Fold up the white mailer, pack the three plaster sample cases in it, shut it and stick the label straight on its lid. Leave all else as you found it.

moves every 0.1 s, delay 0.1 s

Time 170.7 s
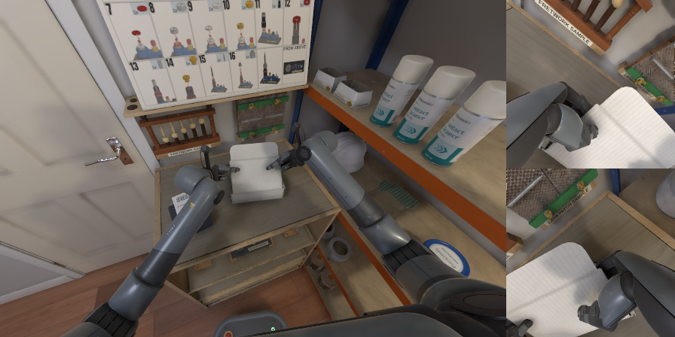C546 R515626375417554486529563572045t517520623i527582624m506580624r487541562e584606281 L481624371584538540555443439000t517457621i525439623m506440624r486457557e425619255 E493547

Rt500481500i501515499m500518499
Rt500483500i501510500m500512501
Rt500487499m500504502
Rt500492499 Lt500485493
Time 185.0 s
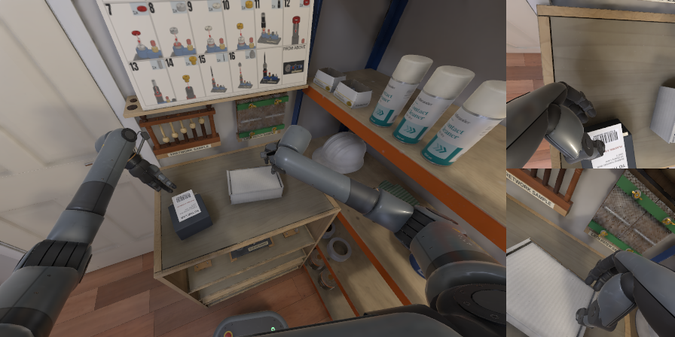C546 R515626377497600498478502597040t517518624i526575624m506575625r487540567e589592294 L420632358581542458528411464040t516482623i526425625m506425625r487460567e402594279 E493547

R499500501
R499500500
hold
hold
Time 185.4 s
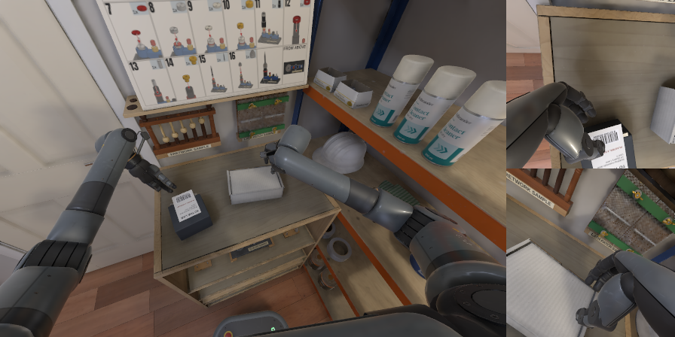C546 R515626377497600497478502597040t517518624i526575624m506575625r487540567e589592294 L420632358581542458528411465040t516482623i526425625m506425625r487460567e403594279 E493547

hold
L506506499t500498500i500502500m500503500
L512511497t500495500i500505500m500505500
L515511495m500505500
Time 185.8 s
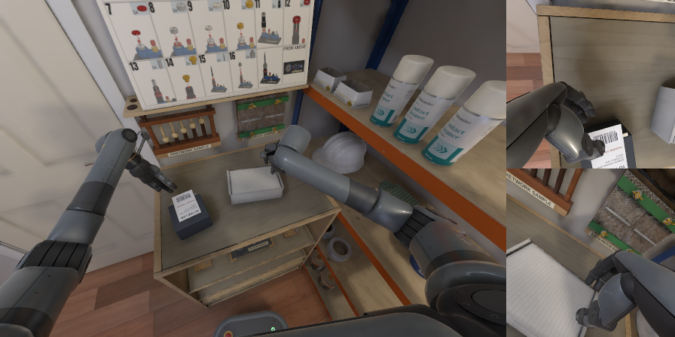C546 R515627377497600497478502597040t517518624i526575624m506575625r487540567e589592294 L421633358581542458528411465039t516481623i526426625m506425625r487460567e403595278 E493547

L516509494t500496500i500505500m500505500
L515509492t500496500i500505500m500505500
L513507493t500496500m500505500
L508504496t500496500i500505500m500505500
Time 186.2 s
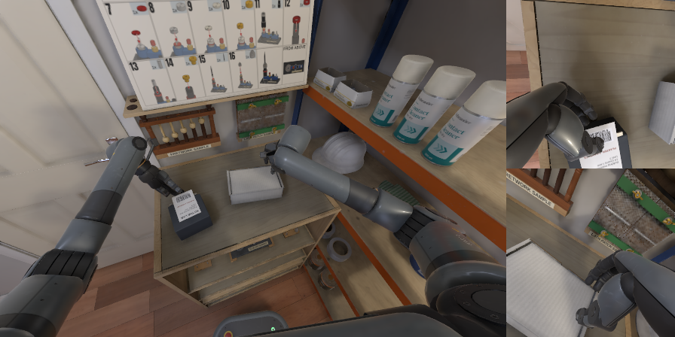C546 R515627377497600497478502597040t517518624i526575624m506575625r487540567e589592294 L428638355580542458528411465028t517476623i525432625m506432625r487460567e405599275 E493547

Lt500496500i500505500m500506500
Lt500496500i500505500m500506500
Lt500496500i500505500m500506500
Lt500496500i500505500m500506500
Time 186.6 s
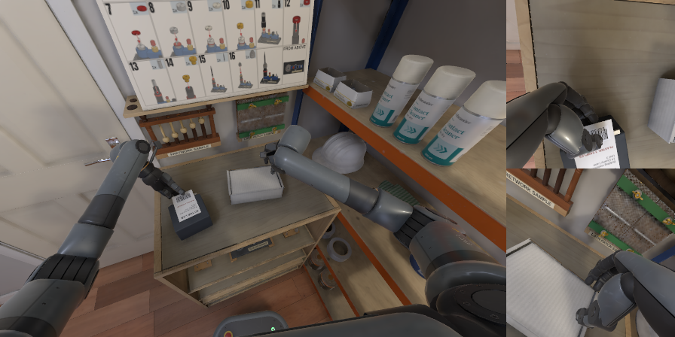C546 R515627377497600497478502597040t517518624i526575624m506575625r487540567e589592294 L430639354581542458528411465017t517472624i525438625m506439625r487460567e405600274 E493547

Lt500496500i500505500m500506500
Lt500495500i500505500m500506500
Lt500495500i500505500
Lt500495500i499505500
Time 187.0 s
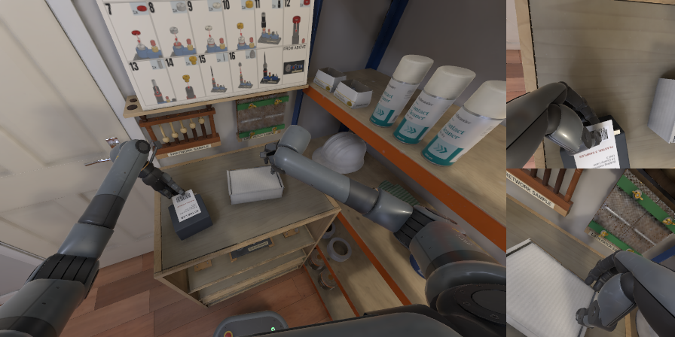C546 R515627377497600497478502597040t517518624i526575624m506575625r487540567e589592294 L430639354581542458528411465006t517467624i524443625m506446625r487460567e405600274 E493547

L500498499t500495500e496498499
L500491499t500495500e491494499
L500482500t501489496i499506497m500506497r500500499e487490500
L500472500t503479491i499512495m500512493r500500497e482485500
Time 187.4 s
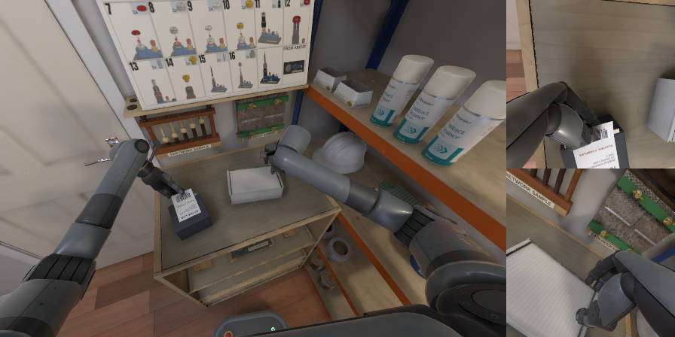C546 R515627376497600497478502597040t517518624i526575624m506575625r487540567e589592294 L430637354581542458528411465000t516463624i524447625m506448625r487460567e403599273 E493547

L499466501t505470485i499516492m500517490e479480501
L499465501m500515491r500500497e479477502
L500469500i499516492m500515491r500500497e482478502
L500481499i499516493r500500497e489486501
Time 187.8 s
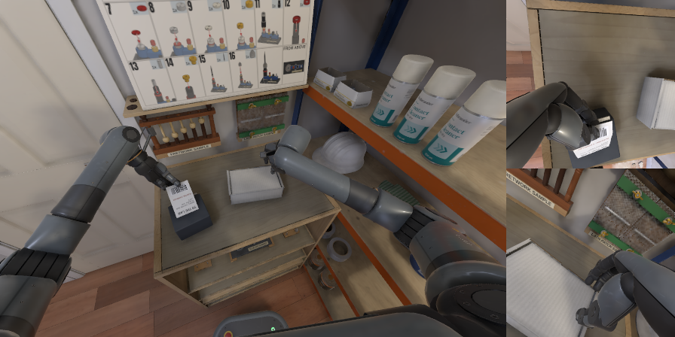C546 R515626377497600497478502597040t517518624i526575624m506575625r487540567e589592294 L430624354580542458529411464000t517460623i524449624m506450624r487460564e395591274 E493547

Lr500500497
hold
L500500501r500499497
Rt500503500i500498500m500497500 L502500501500499500500
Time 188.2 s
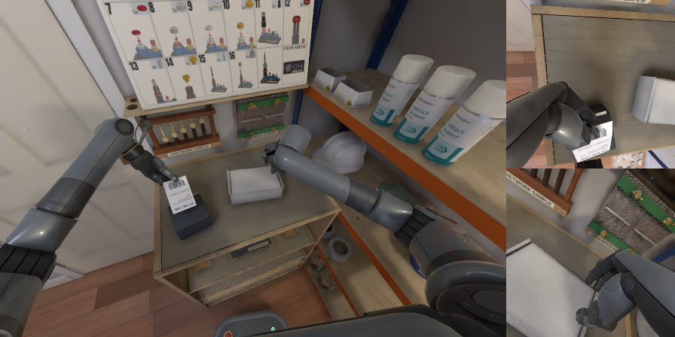C546 R515626377497600497478502597040t517518624i526575624m506575625r487540567e589592294 L430619354580542458528411464000t517460623i524449625m506450624r487460560e392587274 E493547

Rt500509500i499492500m500491500 L512500503500493500500
R500500500500499500500t500512500i499489500m500488500 L524500506501487500500r500499499
Rt500512500i499489500m500488500 L535499508501482500500
R500499500t500502499i500499500m500498499 L543499510501477500500
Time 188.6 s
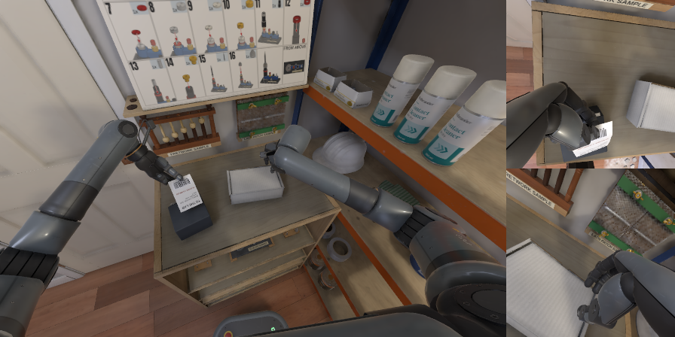C546 R515626377497600497477502597026t517526624i525568625m506568625r487540567e590592294 L436619356584542467532411467000t517460623i524449625m506450624r487459558e393589273 E493547

Rt501512496i500494498m500494497r500501498 L546500511501475500500
R499499500501499500500t500503500i500496500m500497500r500501500 L546501510502475500500
Rt500501501i500497500 L545502510502474500500
Rt499498502i500498501r500500501 L544503510501474500500
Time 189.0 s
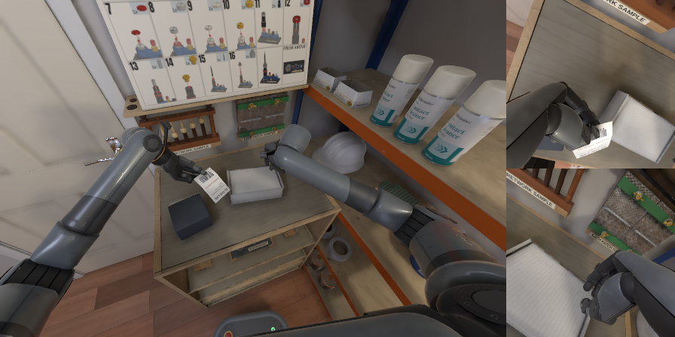C546 R515626377497600498476501597008t517536622i525561624m506560623r487540566e589591294 L455619362590543500542412479000t517460623i524449625m506450624r487458557e398597270 E493547

R500500500t501507498i500496499m500496499r500500499 L542506509501475500500
R500500500499499500500t500501500i500499500m500499500r500499500 L540508509501476500500
R499500500 L539509509502475500500
R499499501i500501501m500502501r500500501 L539508509502475499500e538517503
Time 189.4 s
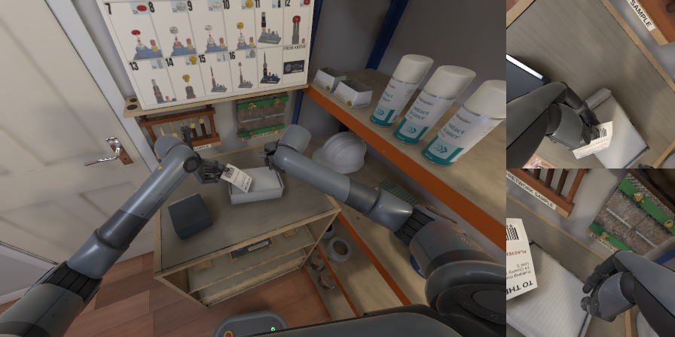C546 R514626377497600498475502597004t517538622i525558624m506557624r487540566e589591294 L473621367584543534547412494000t517460623i524449625m506450624r487458557e407604271 E493547

L535507507502478499500e547520500
R500500500501499501500 L529506506501482500500e547517498
L516504503500490501500e530510498
R500499500500500500500 L505501501
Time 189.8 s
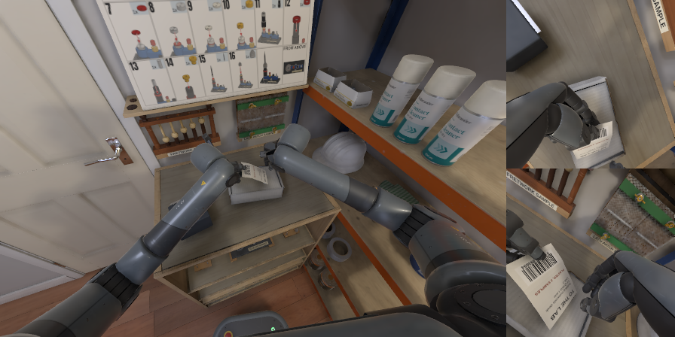C546 R514626377497600498474501597008t517535623i525559625m506559625r487540567e589591294 L488624371569541560546412507000t517460623i524449625m506450624r487458557e426612271 E493547

L499500500500499500500
hold
hold
L500500500
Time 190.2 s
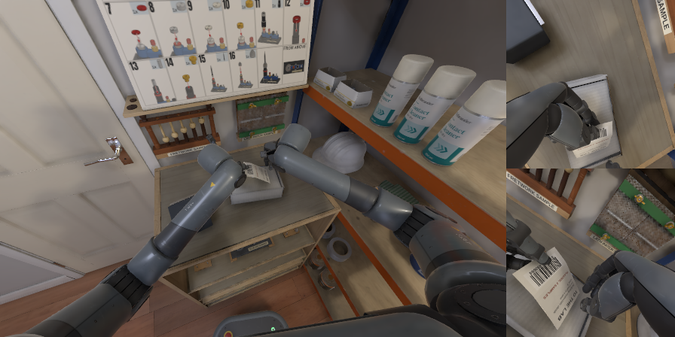C546 R514626377497600498474501597008t517535623i525559625m506559625r487540567e590591294 L490625372566541562546412509000t517460623i524449625m506450624r487458557e429612271 E493547

hold
R501500499
R501500498
hold
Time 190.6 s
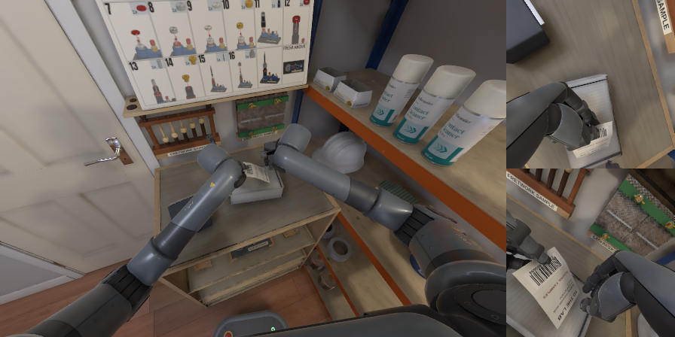C546 R514626377497600498474501597008t517535623i525559625m506559625r487540567e589591294 L489625372566541562546412509000t517460623i524449625m506450624r487458557e429612271 E493547

hold
hold
R499502500 L503506500
R498504500 L506512501501499500500i499516492m500514492r500499499
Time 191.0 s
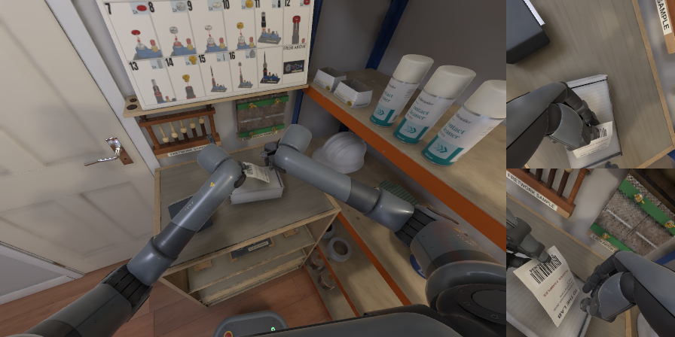C546 R514626377497600498474501597008t517535623i525559625m506559625r487540567e590591294 L489625372566541562546412509000t517460623i524449625m506450624r487458557e429612271 E493547

R498506500 L507515501
R498505500 L506514500
R499503500 L504508500
hold
